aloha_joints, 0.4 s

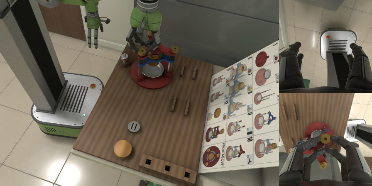R joints 6 -8 68 55 117 151 -64, 511 -246 1036, 0 0 -100, -100 9 0, 22, tips 18 -19 146, 18 19 146, -18 7 142, -18 -6 143. L joints -16 -33 8 90 158 77 -96, 209 161 696, 0 0 -100, 0 -100 0, 126, tips 18 74 147, 18 -74 147, -18 -74 147, -18 74 147. Torso joints 831. Base. Camera 536 -793 1526, -2 58 -81, 99 12 6
[-0.278, -0.576, 0.146, 1.568, 2.763, 1.344, -1.671, 1.00, 0.018, 0.074, 0.147, 0.018, -0.074, 0.147, -0.018, -0.074, 0.147, -0.018, 0.074, 0.147, 0.110, -0.143, 1.181, 0.953, 2.042, 2.637, -1.114, 0.18, 0.018, -0.019, 0.146, 0.018, 0.019, 0.146, -0.018, 0.007, 0.142, -0.018, -0.006, 0.143, 0.831, 0.000, 0.000, 0.000]

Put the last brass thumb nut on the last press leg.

[-0.278, -0.587, 0.154, 1.584, 2.758, 1.361, -1.677, 1.00, 0.018, 0.074, 0.147, 0.018, -0.074, 0.147, -0.018, -0.074, 0.147, -0.018, 0.074, 0.147, 0.127, -0.066, 1.137, 0.919, 2.048, 2.634, -0.144, 0.06, 0.018, -0.008, 0.142, 0.018, 0.004, 0.141, -0.018, 0.004, 0.141, -0.018, -0.004, 0.141, 0.826, 0.000, 0.000, 0.000]
